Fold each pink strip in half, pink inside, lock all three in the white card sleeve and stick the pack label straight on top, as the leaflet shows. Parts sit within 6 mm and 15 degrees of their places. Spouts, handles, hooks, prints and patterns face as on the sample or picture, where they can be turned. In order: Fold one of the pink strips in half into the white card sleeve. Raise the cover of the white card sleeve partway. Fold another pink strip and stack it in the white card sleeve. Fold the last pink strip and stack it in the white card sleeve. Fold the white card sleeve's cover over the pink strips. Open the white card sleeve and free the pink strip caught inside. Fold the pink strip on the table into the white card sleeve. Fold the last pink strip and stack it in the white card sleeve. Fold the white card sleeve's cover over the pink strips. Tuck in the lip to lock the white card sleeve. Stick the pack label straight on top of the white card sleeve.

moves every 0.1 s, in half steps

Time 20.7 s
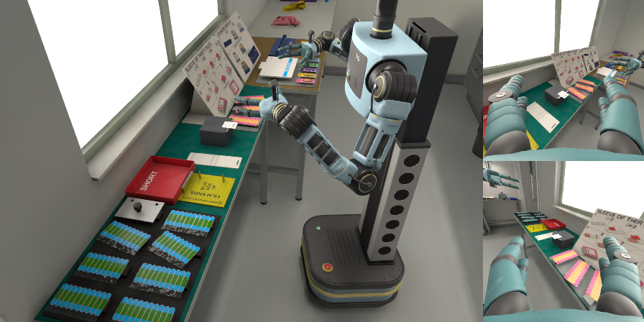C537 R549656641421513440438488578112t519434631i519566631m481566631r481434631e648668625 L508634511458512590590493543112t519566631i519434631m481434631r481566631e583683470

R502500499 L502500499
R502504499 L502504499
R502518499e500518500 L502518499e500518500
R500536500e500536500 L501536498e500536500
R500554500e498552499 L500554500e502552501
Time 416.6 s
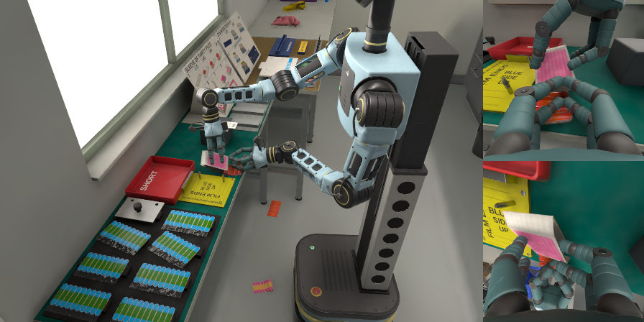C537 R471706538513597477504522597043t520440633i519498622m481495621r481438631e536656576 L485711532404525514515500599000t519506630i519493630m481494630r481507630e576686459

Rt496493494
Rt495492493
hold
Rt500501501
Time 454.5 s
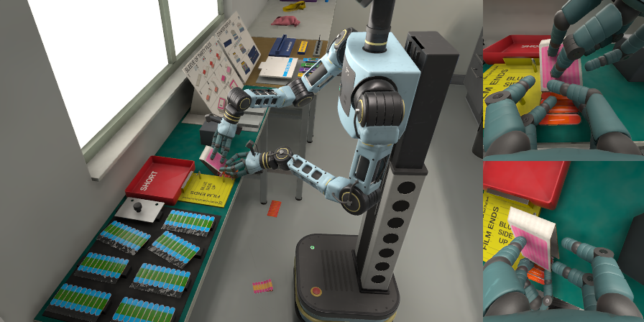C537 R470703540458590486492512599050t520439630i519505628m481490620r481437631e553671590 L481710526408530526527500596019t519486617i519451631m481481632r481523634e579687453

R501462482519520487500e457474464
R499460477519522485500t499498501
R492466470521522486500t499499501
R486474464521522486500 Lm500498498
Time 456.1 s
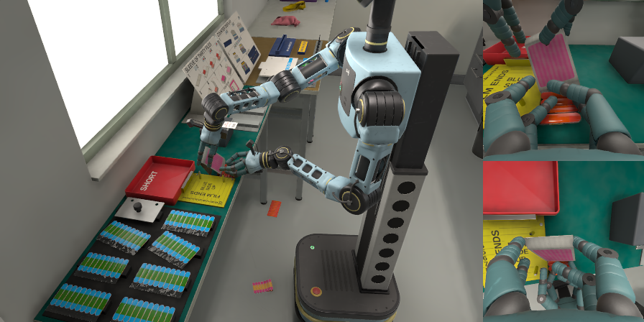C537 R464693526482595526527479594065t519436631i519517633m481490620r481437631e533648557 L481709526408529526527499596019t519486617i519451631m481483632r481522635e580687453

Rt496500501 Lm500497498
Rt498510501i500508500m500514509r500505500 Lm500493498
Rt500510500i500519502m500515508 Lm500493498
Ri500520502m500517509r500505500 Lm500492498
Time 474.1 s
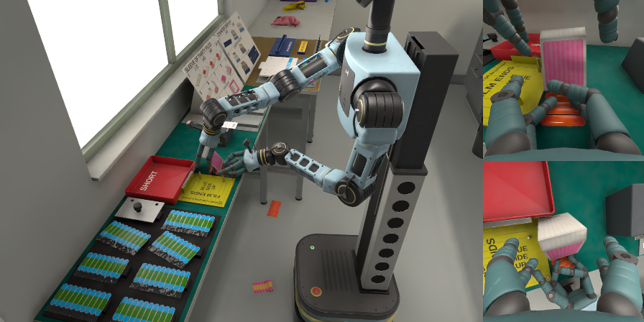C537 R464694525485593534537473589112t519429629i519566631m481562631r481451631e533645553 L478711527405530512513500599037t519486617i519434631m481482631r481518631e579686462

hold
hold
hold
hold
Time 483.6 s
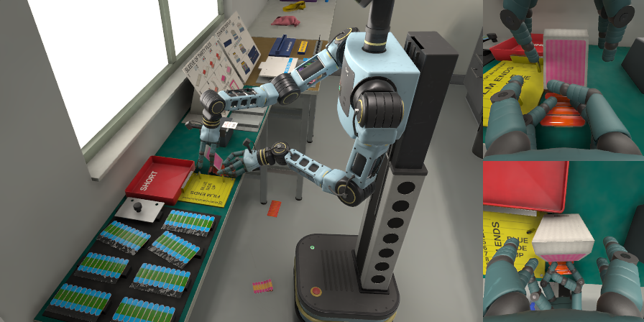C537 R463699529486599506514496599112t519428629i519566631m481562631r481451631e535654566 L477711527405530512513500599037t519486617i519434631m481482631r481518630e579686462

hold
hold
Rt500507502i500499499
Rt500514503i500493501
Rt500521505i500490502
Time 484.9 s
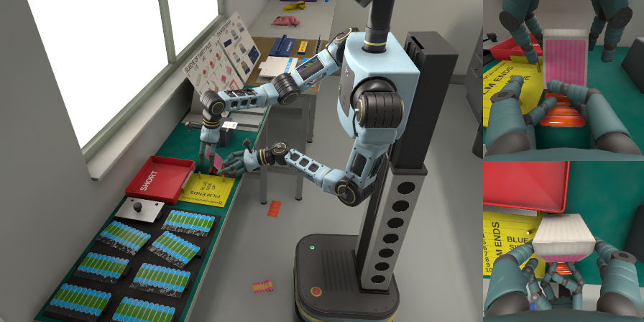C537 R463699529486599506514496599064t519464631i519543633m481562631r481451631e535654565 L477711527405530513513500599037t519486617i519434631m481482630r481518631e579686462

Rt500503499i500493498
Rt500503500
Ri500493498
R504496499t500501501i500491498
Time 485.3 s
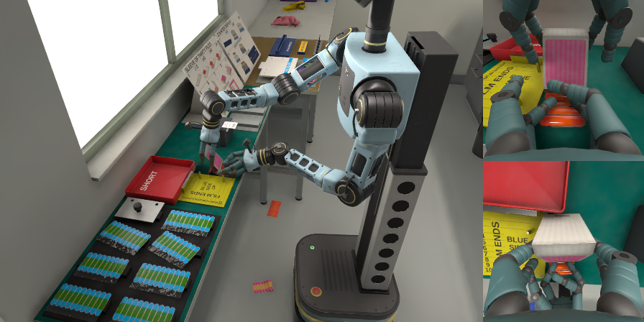C537 R463700529486599506514496599057t519465631i519539631m481562631r481451631e535654565 L477711527405530513513500599037t519486617i519434631m481482630r481518631e579686462

R511492499499498504500i500489498
R520488498498498508500t500500501i500488498
R524484497497498510500t500500501i500487499
R526484496499500510500i500488500e513524525
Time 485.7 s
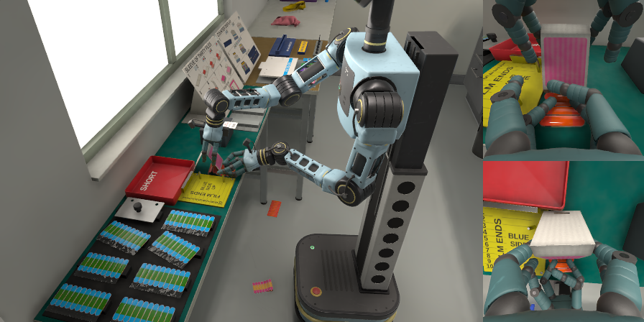C537 R466698529483598504513498599055t519463632i519534630m481562631r481451631e537658568 L477711527405530513513500599037t519486617i519434631m481481630r481517630e579686462

R526486496500500508500
R526488496500500508500
R525488495500500508500
R521490498496500507500
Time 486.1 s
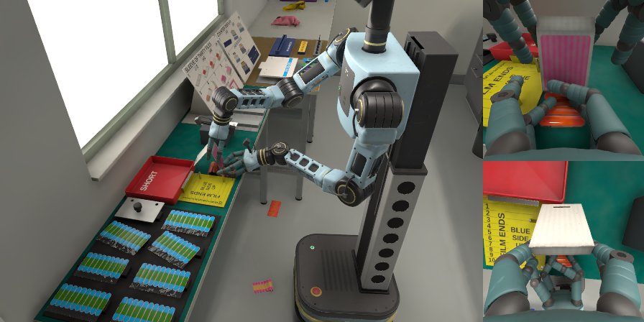C537 R470696528478597504513499599056t519461632i519533631m481562631r481451631e540662572 L477711527405530513513500599037t519486617i519434631m481481630r481517630e579686462

R513490504490500505500
R508492509487500502500
R502492513485500502500t500506498i500506500
R503492518485500502500t500509497i500512500
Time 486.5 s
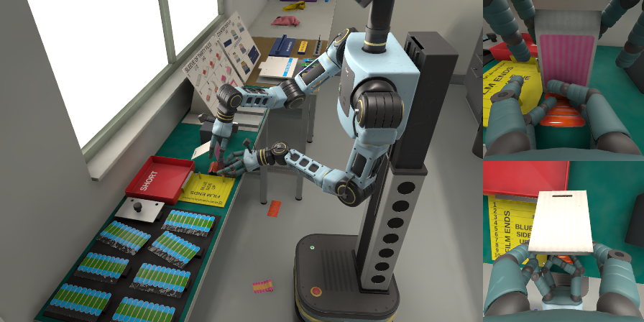C537 R472695529475597497513506599054t519460632i519530631m481562631r481451631e542665575 L477711527405530513513499599037t519486617i519434631m481482630r481518631e579686462

R502492520482500503500i500516499
R502492520482500503500i500507500 Lm500499502r500501501
R502494521480500502500t500506499i500499500 Lm500498503
R501494523480502502500i500494500 Lm500498503
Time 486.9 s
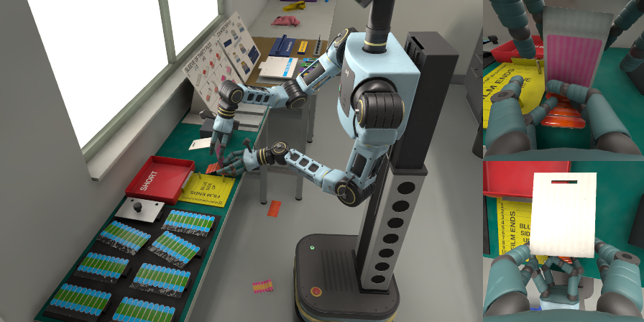C537 R472694530474596490512514598062t519464630i519542631m481562631r481451631e545667578 L477710527405529513513500599037t519486617i519434631m481483630r481518631e579686462

R501494523480502502500i500494500 Lm500496503
R501494525482502503500 Lm500493503r500499500
R501494525480502502500 Lm500490502
R500494527480502502500 Lm500487501
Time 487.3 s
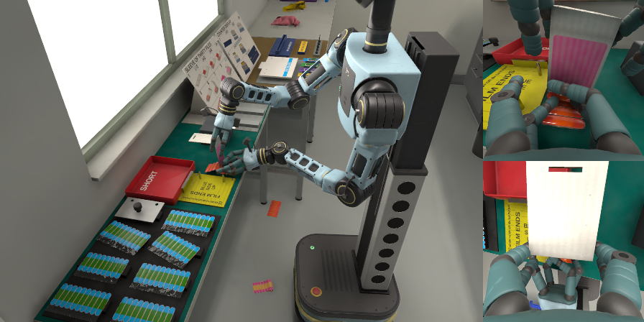C537 R472693532473594479512524596058t519462630i519536631m481562631r481451631e548669581 L477709527405529513513501599037t519486617i519434631m481485632r481518631e578686462

R500494527480502502500 Lm500488500
R501494525482502503500 Lm500489500
Lm500490499r500501500
Rt500506498 Lm500492500r500503500
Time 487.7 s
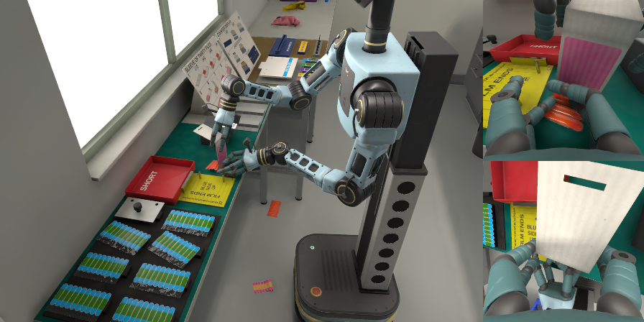C537 R472692536471591471512533594055t519464630i519536631m481562631r481451631e550671584 L477711527405529513514500599037t519486617i519434631m481480630r481516631e579687462

Lm500494501r500505501
R501500504t500506498 Lm500496503r500508501
Rt500506498 Lm500501503r500509502
Lm500505502r500510503
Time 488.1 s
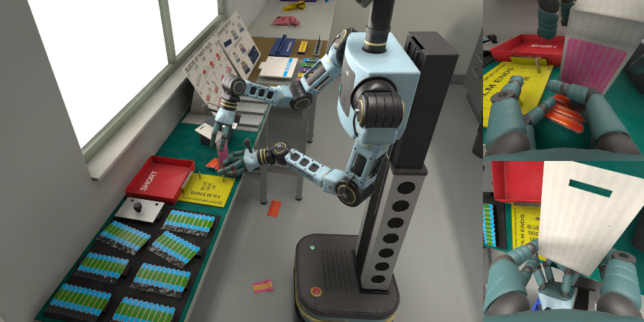C537 R472692536471591471512534593052t519468628i519536631m481562631r481451631e551671585 L478710527405530513513500599037t519486617i519434631m481481630r481519630e579686462

Rt500506497 Lm500505502r500509503
R499500502 Lm500503502r500506503
Rt500505497 Lm500499502r500503503
Rt500505497
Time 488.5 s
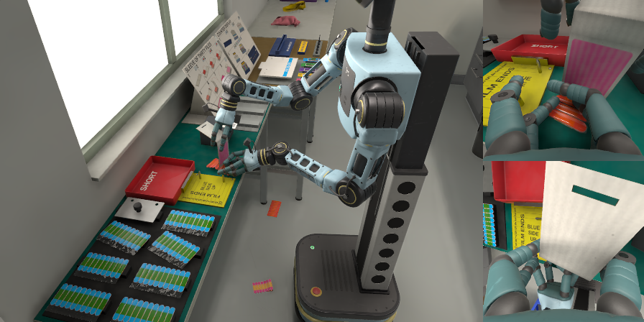C537 R472692536471591470512534593049t519471626i519536631m481562631r481451631e551671584 L478710526405530513513500599037t519486617i519434631m481486632r481522632e579686462

Rt500505497
Rt500506497i500499501
Rt500506497 Lm500492498r500496497
Ri500498501 Lm500492498r500498497
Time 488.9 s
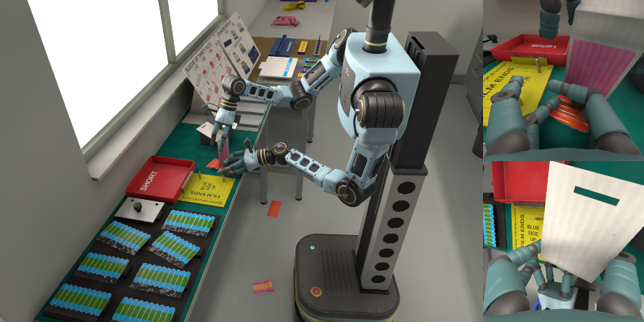C537 R472692536471591471512534593048t519473624i519537631m481562631r481451631e551671584 L478710527405530513513500599037t519486617i519434631m481488631r481521633e579686462

Rt500506497i500496501 Lm500492498r500499497
Ri500494500 Lm500490499r500499497
Lm500485502r500499498
Lm500483504r500498499
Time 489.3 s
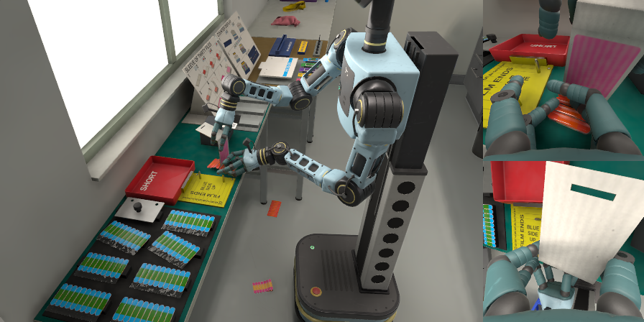C537 R472692536471591470512534593045t519474623i519535631m481562631r481451631e551671585 L477711527405530513513500599037t519486617i519434631m481485627r481518629e579686462

Lm500487504r500499501
Lm500490504r500500503
Lm500494503r500498502
Lm500498503r500498502
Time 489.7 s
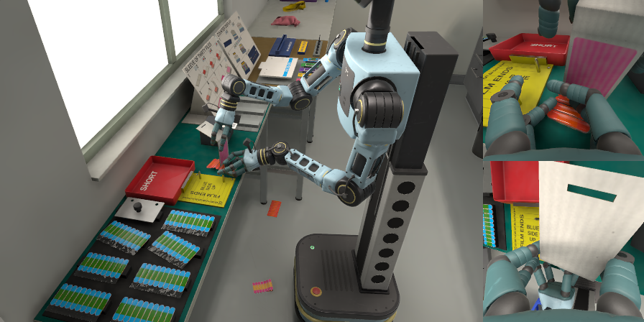C537 R472693536471591471512534593045t519474623i519535631m481562631r481451631e551671585 L478711527405530513513500599037t519486617i519434631m481482629r481517631e579686462

hold
hold
hold
hold
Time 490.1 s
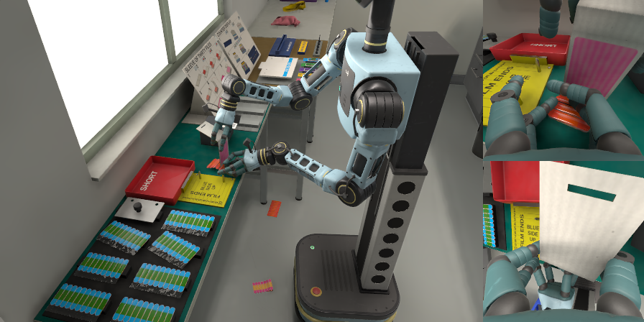C537 R472692536471591471512534593045t519474623i519535631m481562631r481451631e551671584 L478711527406530513513499599037t519486617i519434631m481484630r481517632e579686462

hold
hold
Lm500498501r500502499
Lm500496502r500504498
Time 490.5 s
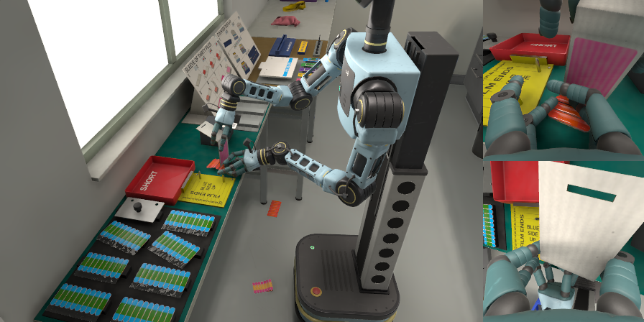C537 R472692536471591471512534593045t519474623i519535631m481562631r481451631e551671584 L478711527406530513513500599037t519486617i519434631m481484630r481516632e579686462

Lm500494502r500506498
Lm500492503r500506498
Lm500489503
Lm500487503r500503500
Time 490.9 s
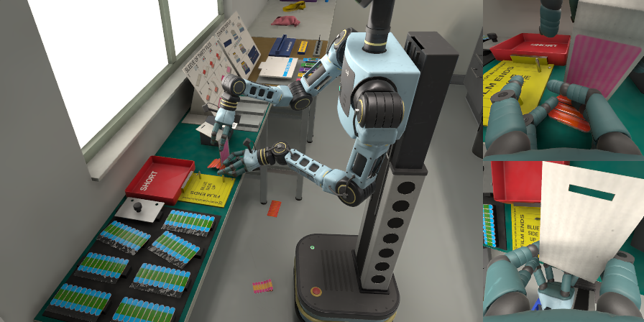C537 R472692536471591471512534593044t519474622i519535631m481562631r481451631e551671585 L478711527405530512513500599037t519486617i519434631m481484631r481521629e579686462

hold
hold
hold
hold
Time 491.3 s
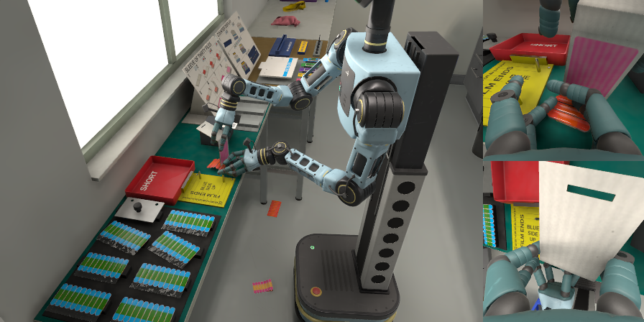C537 R472692536471591470512534593044t519474622i519535631m481562631r481451631e551671585 L478711527406530512513500599037t519486617i519434631m481483631r481521629e579686462

hold
hold
hold
hold
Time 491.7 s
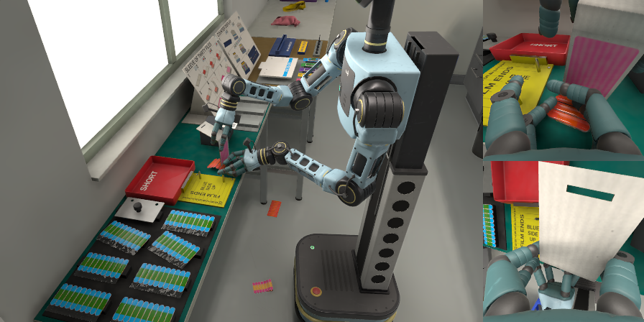C537 R472692536471591470512534593044t519474622i519535631m481562631r481451631e551671585 L478711527406530512513500599037t519486617i519434631m481482631r481521629e579686462

hold
hold
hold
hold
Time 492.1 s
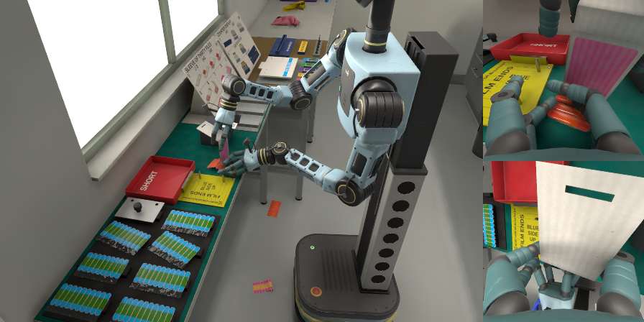C537 R472692536471591470512534593044t519475622i519535631m481562631r481451631e551671585 L478711527406530512513500599037t519486617i519434631m481482631r481522629e579686462

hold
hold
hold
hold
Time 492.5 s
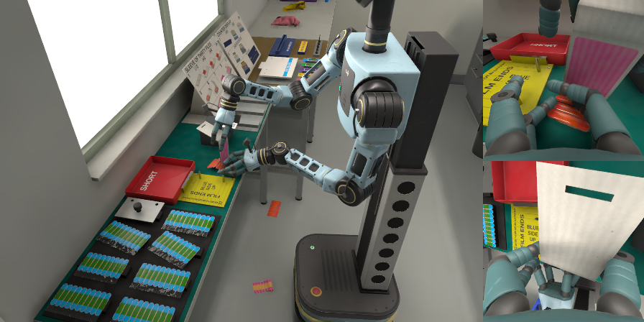C537 R472692536471591470512534593044t519475622i519535631m481562631r481451631e551671585 L478711527406530512513500599037t519486617i519434631m481482631r481522629e579686462

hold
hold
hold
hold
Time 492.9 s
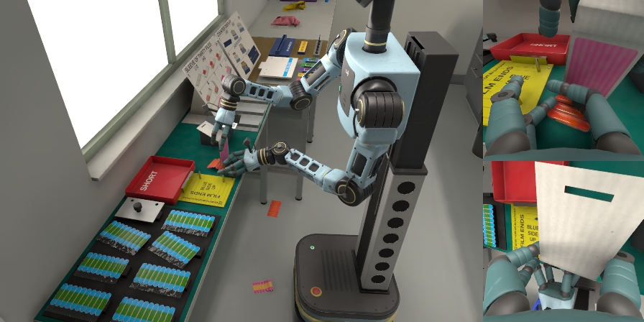C537 R472692536471591470512534593044t519475622i519535631m481562631r481451631e551671585 L478711527406530512513500599037t519486617i519434631m481482631r481522629e579686462

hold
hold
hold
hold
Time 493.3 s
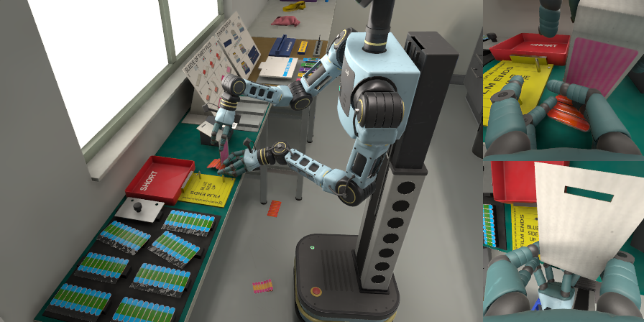C537 R472692536471591470512534593044t519475622i519535631m481562631r481451631e551671585 L478711527406530512513500599037t519486617i519434631m481482631r481522629e579686462

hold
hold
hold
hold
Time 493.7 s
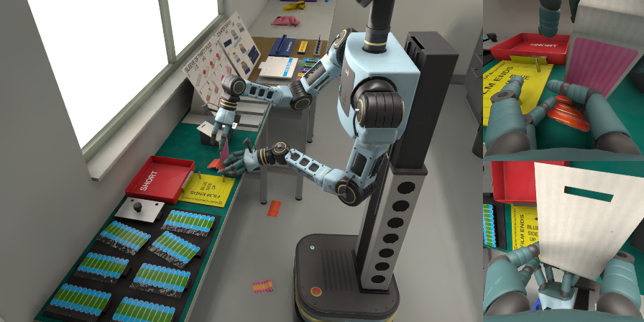C537 R472692536471591470512534593044t519475622i519535631m481562631r481451631e551671585 L478711527406530512513500599037t519486617i519434631m481482631r481522629e579686462

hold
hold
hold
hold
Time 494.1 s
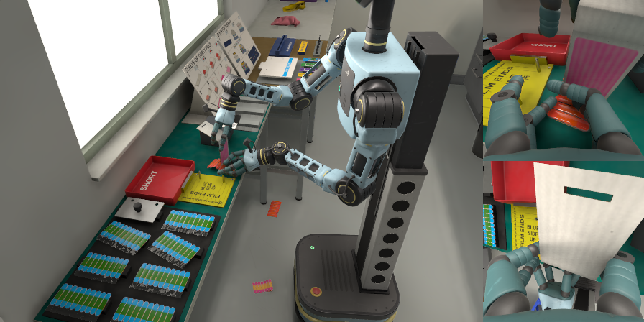C537 R472692536471591470512534593044t519475622i519535631m481562631r481451631e551671585 L478711527406530512513500599037t519486617i519434631m481482631r481522629e579686462

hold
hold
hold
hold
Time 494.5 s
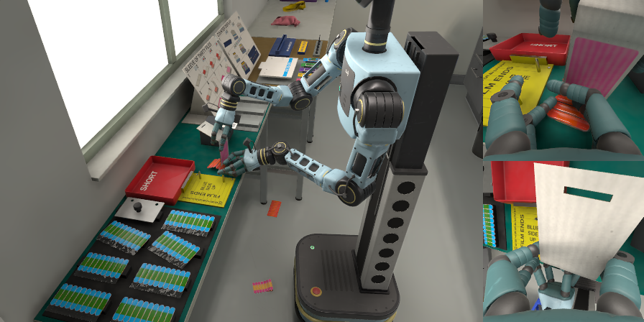C537 R472692536471591470512534593044t519475622i519535631m481562631r481451631e551671585 L478711527406530512513500599037t519486617i519434631m481482631r481522629e579686462

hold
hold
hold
R501504490513500498500 L502504494500502500500
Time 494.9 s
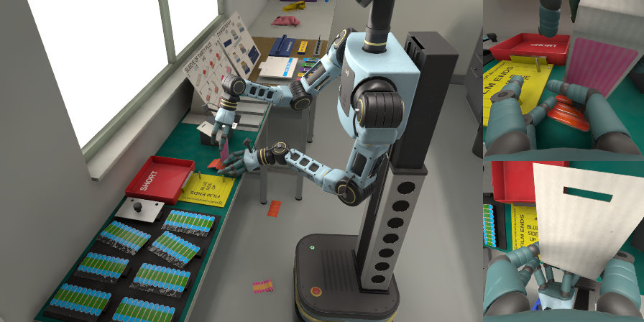C537 R472692536471591470512534593043t519475622i519535631m481562631r481451631e551671585 L478711527406530512513500599037t519486617i519434631m481482631r481522629e579686462

R501508484526502496500 L502498494499506502500
R501512475538504493500 L504492495501508504500
R500514473542504494500t500504498i500502500 L504486493502508507500m500501500r500496502
R501512475542504494500t500505497i500503499 L509482497502508507500m500507498r500493502
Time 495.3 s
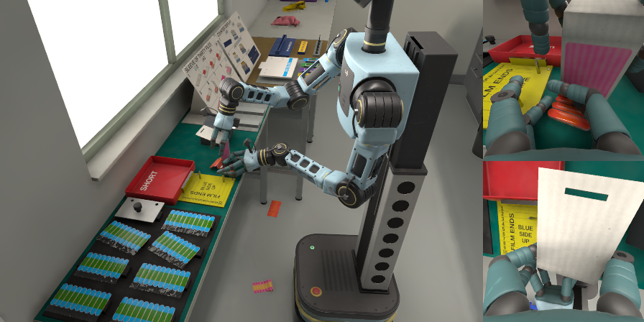C537 R472695534474596487515517597042t519477621i519534631m481562631r481451631e546668580 L478710526405529516516500599037t519486617i519434631m481474633r481522630e579687460

R502510480537504497500t500505496i500505499 L515480498502508507500m500508498
R504506487526502497500 L520482502500508506500m500504499r500494501
Rt500502497i500501500 L520484502500506506500r500499500
Ri500498500 L515490500r500502500
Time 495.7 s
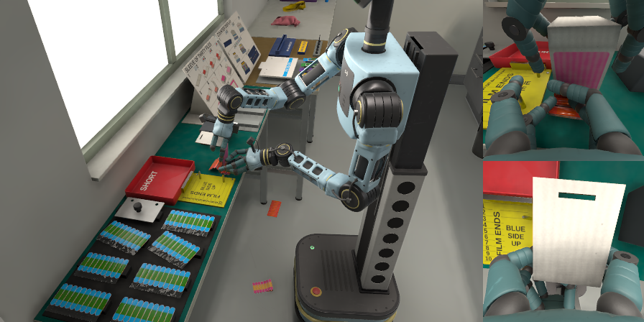C537 R472696531476597504516500599041t519482617i519539630m481562631r481451631e543665575 L480707526405525520521500598037t519486617i519434631m481482631r481515632e581687457

Rt500501499 L508494500501502502500
hold
hold
hold
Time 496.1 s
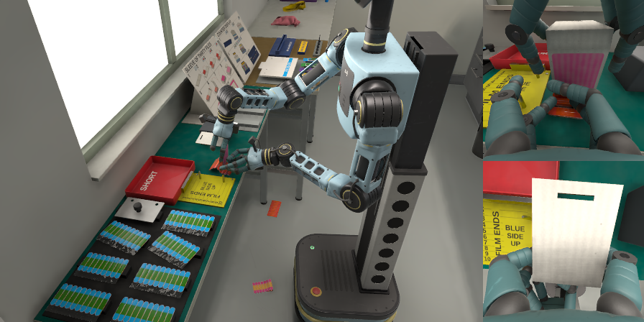C537 R472696531476597504516500599038t519482616i519537630m481562631r481451631e542665574 L481706527405524521521500598037t519486617i519434631m481482631r481518632e582687456

R502498501
hold
hold
hold
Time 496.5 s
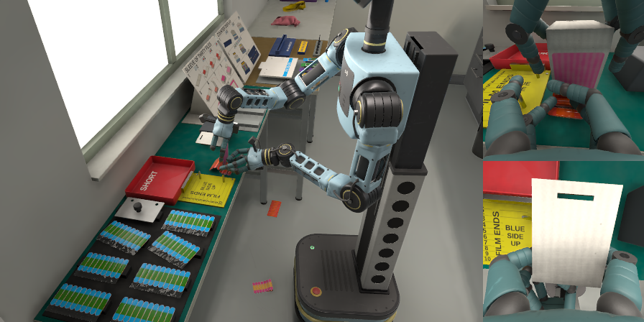C537 R472696531476597504516500599038t519483616i519537630m481562631r481451631e543665575 L481706527405524521521500598037t519486617i519434631m481482631r481518632e582687456

hold
hold
hold
hold
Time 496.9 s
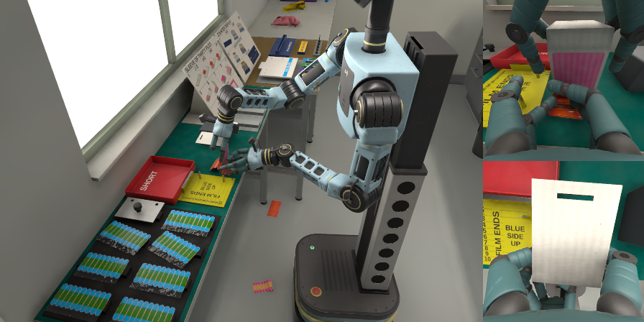C537 R472696531476597504516500599038t519483616i519537630m481562631r481451631e543665575 L481706527405524521521500598037t519486617i519434631m481482631r481518632e582687456

hold
hold
hold
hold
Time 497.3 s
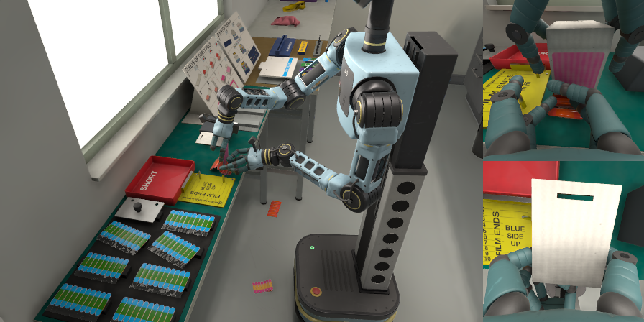C537 R472696531476597504516500599038t519483616i519537630m481562631r481451631e543665575 L481706527405524521521500598037t519486617i519434631m481482631r481518632e582687456

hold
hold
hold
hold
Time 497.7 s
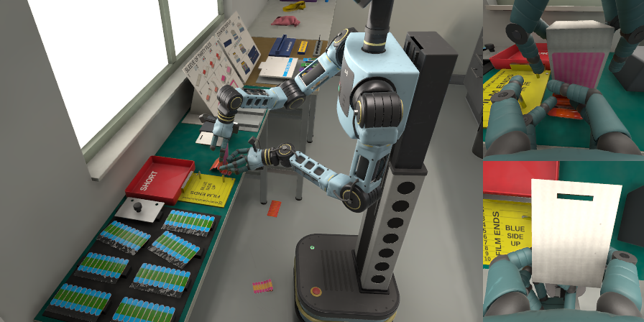C537 R472696531476597504516500599038t519483616i519537630m481562631r481451631e543665575 L481706527405524521521500598037t519486617i519434631m481482631r481518632e582687456

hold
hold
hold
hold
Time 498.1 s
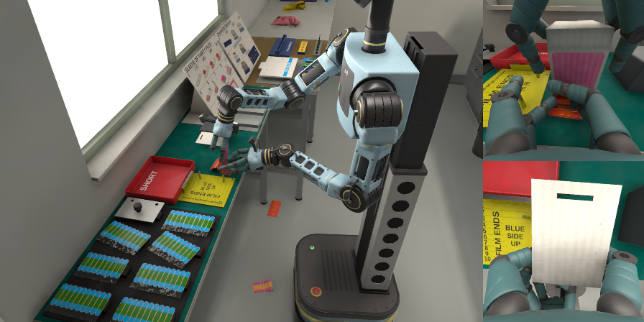C537 R472696531476597504516500599038t519483616i519537630m481562631r481451631e543665575 L481706527405524521521500598037t519486617i519434631m481482631r481518632e582687456

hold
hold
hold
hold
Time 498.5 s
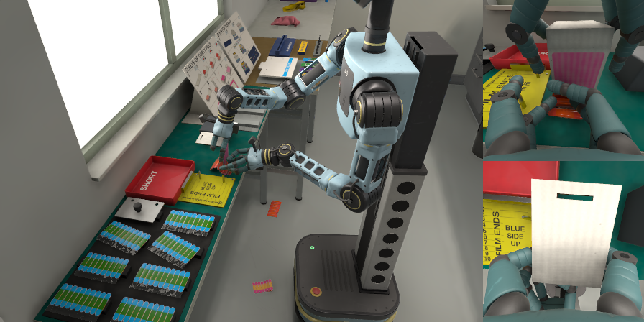C537 R472696531476597504516500599038t519483616i519537630m481562631r481451631e543665575 L481706527405524521521500598037t519486617i519434631m481482631r481518632e582687456

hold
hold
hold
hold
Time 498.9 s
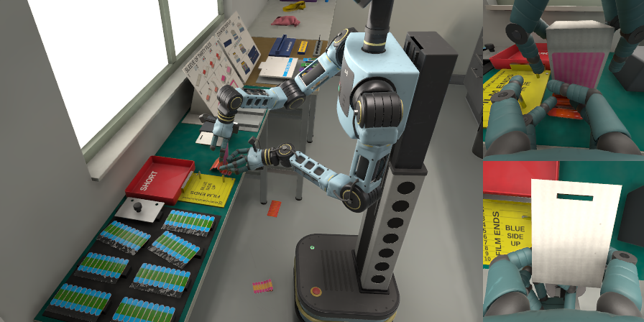C537 R472696531476597504516500599038t519483616i519537630m481562631r481451631e543665575 L481706527405524521521500598037t519486617i519434631m481482631r481518632e582687456

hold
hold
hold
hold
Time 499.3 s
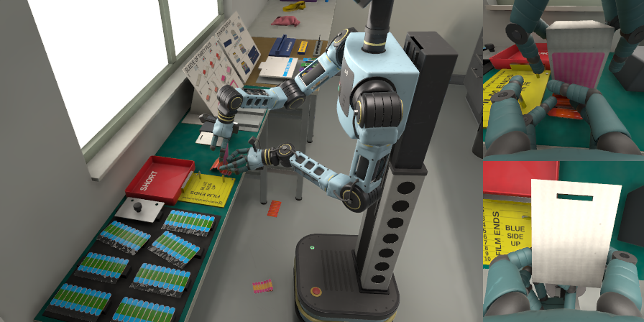C537 R472696531476597504516500599038t519483616i519537630m481562631r481451631e543665575 L481706527405524521521500598037t519486617i519434631m481482631r481518632e582687456

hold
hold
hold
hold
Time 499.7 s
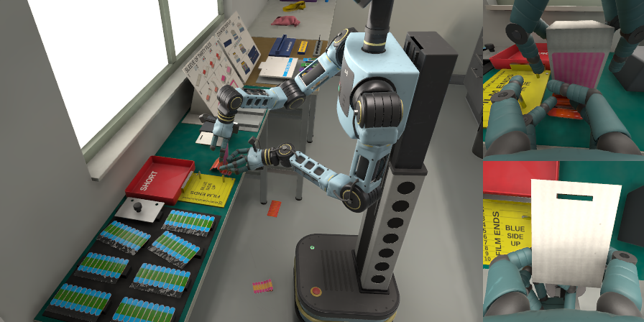C537 R472696531476597504516500599038t519483616i519537630m481562631r481451631e543665575 L481706527405524521521500598037t519486617i519434631m481482631r481518632e582687456

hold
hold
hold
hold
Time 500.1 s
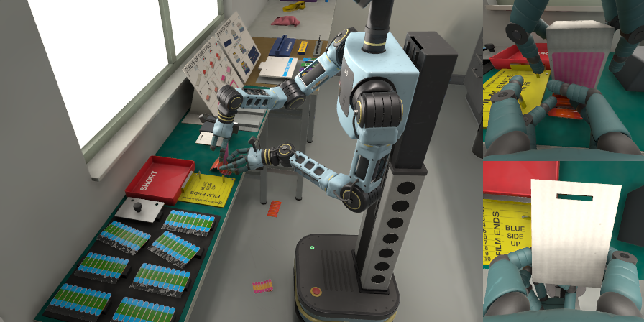C537 R472696531476597504516500599038t519483616i519537630m481562631r481451631e543665575 L481706527405524521521500598037t519486617i519434631m481482631r481518632e582687456

R501498509499500498500
R501498519
R499500525499498496500
R496502526500498494500
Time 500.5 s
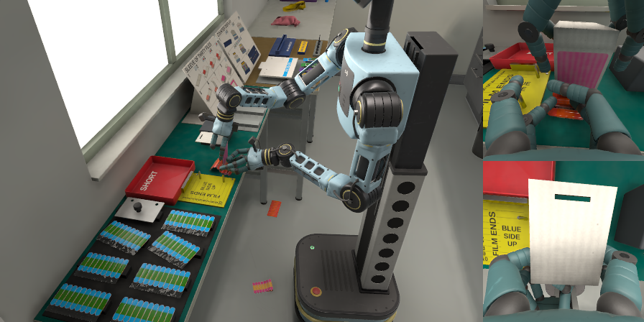C537 R472696534478597504516500599038t519483616i519537630m481562631r481451631e543665576 L481706527405524521521500598037t519486617i519434631m481482631r481518632e582687456

R492506520499500491500
R487510515499502491500e487484502
R483512507498502493500
R481512507500504494500
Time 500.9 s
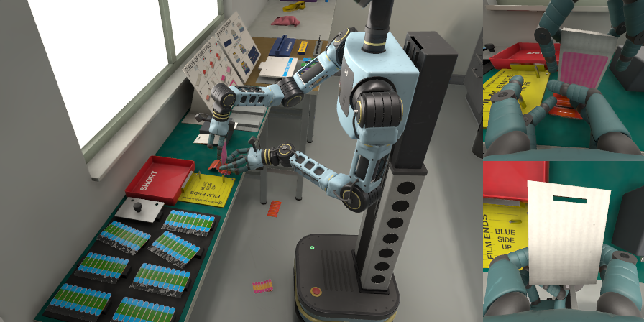C537 R469698537483598503516500599038t519483616i519537630m481562631r481451631e541663576 L481706527405524521521500598037t519486617i519434631m481482631r481518632e582687456

R482512505500504494500
R484512504500504494500
R489508503
hold
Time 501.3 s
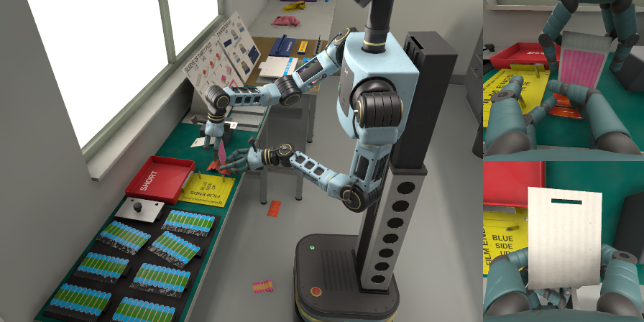C537 R467700537486599503518499598038t519483616i519537630m481562631r481451631e539660574 L481706527405524521521500598037t519486617i519434631m481482631r481518632e582687456

hold
hold
hold
hold
